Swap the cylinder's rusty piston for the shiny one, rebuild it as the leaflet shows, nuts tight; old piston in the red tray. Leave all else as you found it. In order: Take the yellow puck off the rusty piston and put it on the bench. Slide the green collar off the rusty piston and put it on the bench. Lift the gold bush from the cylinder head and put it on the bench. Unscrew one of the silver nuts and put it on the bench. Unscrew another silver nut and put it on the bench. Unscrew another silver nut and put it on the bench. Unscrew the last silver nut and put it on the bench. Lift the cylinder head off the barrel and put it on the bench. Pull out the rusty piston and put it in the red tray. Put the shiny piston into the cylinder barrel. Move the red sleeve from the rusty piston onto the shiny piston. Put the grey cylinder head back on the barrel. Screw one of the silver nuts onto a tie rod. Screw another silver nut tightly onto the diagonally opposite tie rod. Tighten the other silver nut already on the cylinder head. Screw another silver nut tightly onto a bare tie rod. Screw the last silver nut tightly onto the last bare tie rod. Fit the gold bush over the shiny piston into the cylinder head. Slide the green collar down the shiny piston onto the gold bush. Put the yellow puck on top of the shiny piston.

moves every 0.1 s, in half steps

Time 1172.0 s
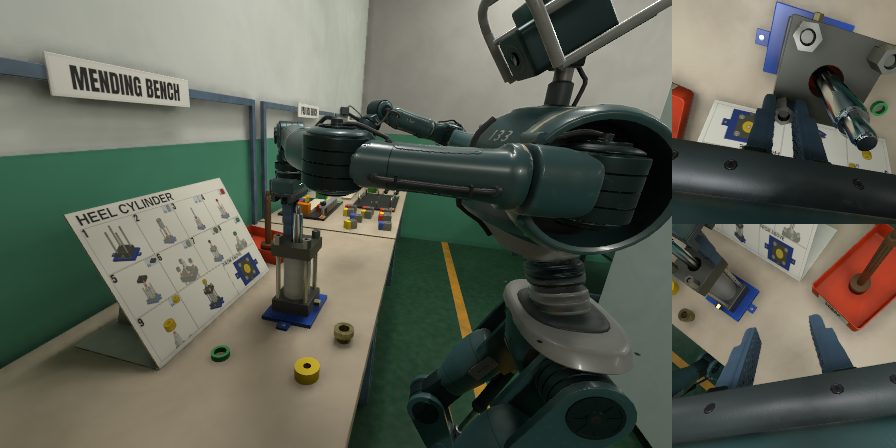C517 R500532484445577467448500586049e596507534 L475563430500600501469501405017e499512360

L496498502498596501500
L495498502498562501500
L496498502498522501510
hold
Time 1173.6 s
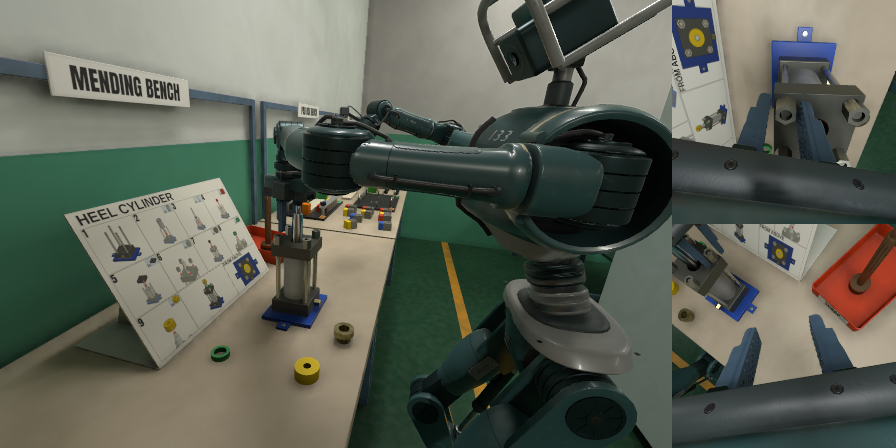C517 R500532484445577467448500586049e596507535 L474563431500600500594500467027e499512360

L501500502501388502500
L500500500501388502500
L500500500501388502500
L500500500500388500500
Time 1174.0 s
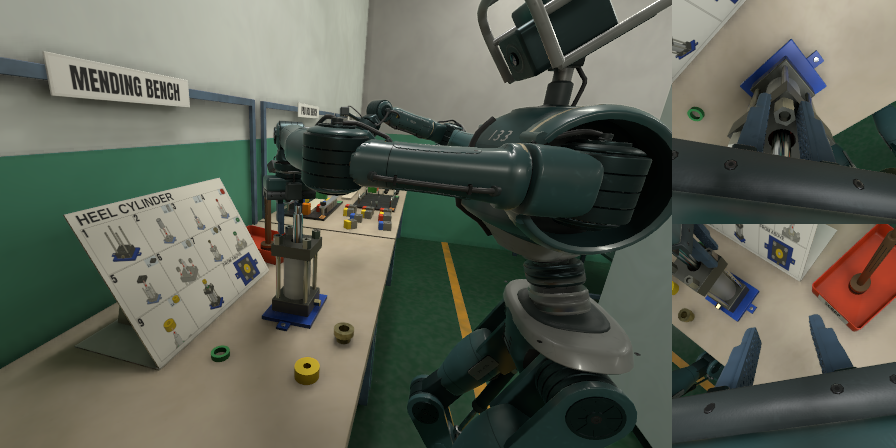C517 R500532484445577467448500586049e596507535 L474563431500600500588500548027e499512360

L500500500500388500500
L500500500501388502500
L500500500501388502500
L500500500500386500500
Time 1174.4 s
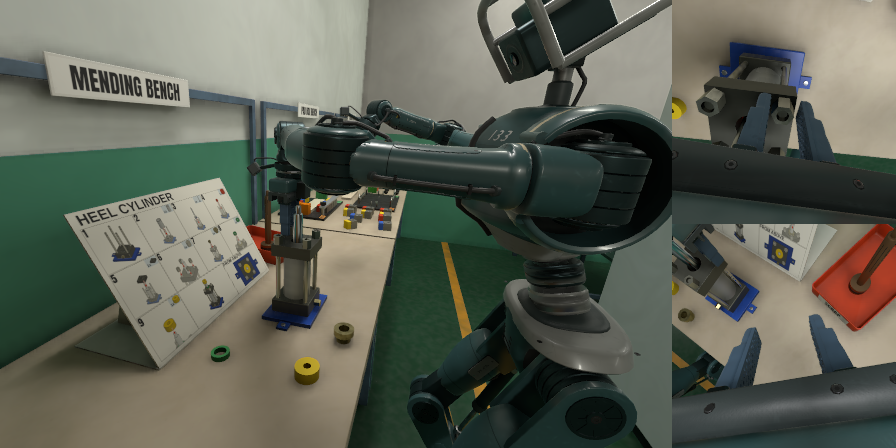C517 R500532484445577467448500586049e596507535 L474563431500600500524500597027e499512360

L500500500500394500500
L500500500500434500500
hold
L500500500500496500500
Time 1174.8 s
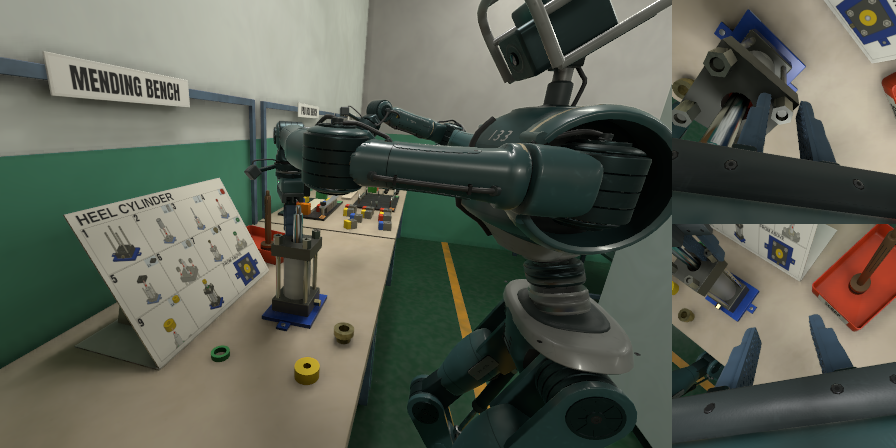C517 R500532484445577467448500586049e596507535 L474563431500600500474500596027e499512360

L500500500500500500473
hold
hold
hold
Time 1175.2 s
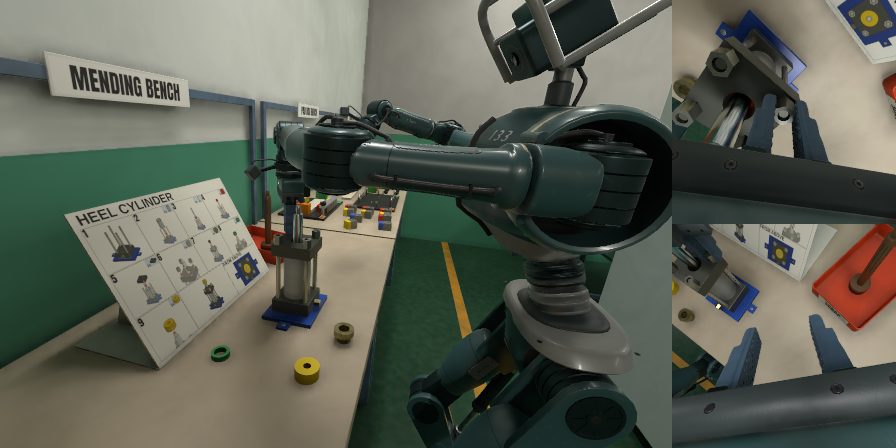C517 R500532484445577467448500586049e596507534 L474563430500600500473500596017e499512360

hold
hold
L499500503500540500500
L499500503500582500500
L499500503500598500500
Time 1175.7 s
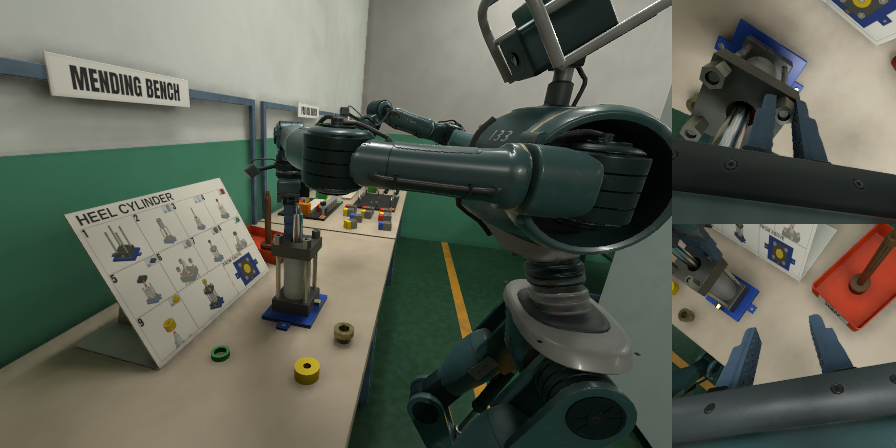C517 R500532484445577467448500586049e596507535 L474563430500600500502500600017e499512360

L501500502500600500500
L501500502499600498500
L500500500499600498500
L500500500499598498500
